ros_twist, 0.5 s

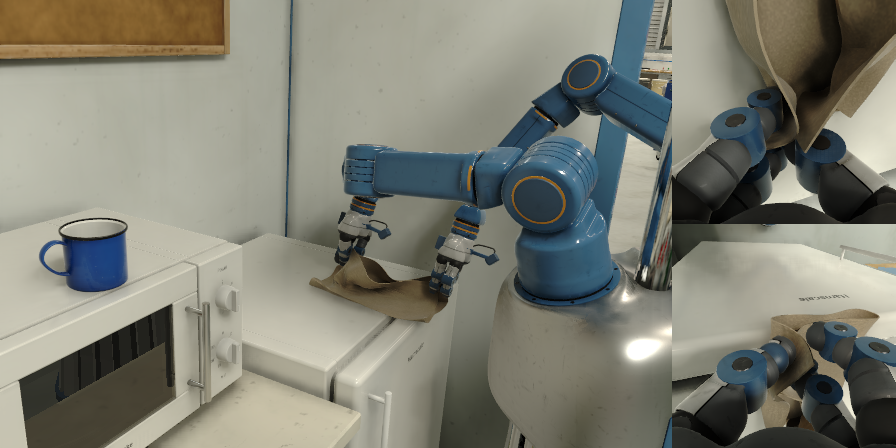R 402 129 895, -12 31 -94, -67 67 31, 0, tips 0 -2 115, 15 26 116, -18 12 121. L 578 307 904, -6 29 -96, -68 69 25, 0, tips 0 1 115, 22 -5 118, -18 -3 117. Camera -715 722 1426, 91 -27 -31, -27 -96 5

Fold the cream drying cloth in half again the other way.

right_twist: {linear: {x: 0.034, y: -0.044, z: -0.045}, angular: {x: 0.00, y: 0.00, z: 0.00}}
right_gripper: {position: 0.000}
right_thumb: {thumb_x: 0.000, thumb_y: 0.000, thumb_z: 0.000}
right_index: {index_x: 0.000, index_y: 0.000, index_z: 0.000}
right_middle: {middle_x: 0.000, middle_y: 0.000, middle_z: 0.000}
left_twist: {linear: {x: 0.033, y: -0.044, z: -0.045}, angular: {x: 0.00, y: 0.00, z: 0.00}}
left_gripper: {position: 0.000}
left_thumb: {thumb_x: 0.000, thumb_y: 0.000, thumb_z: 0.000}
left_index: {index_x: 0.000, index_y: 0.000, index_z: 0.000}
left_middle: {middle_x: 0.000, middle_y: 0.000, middle_z: 0.000}
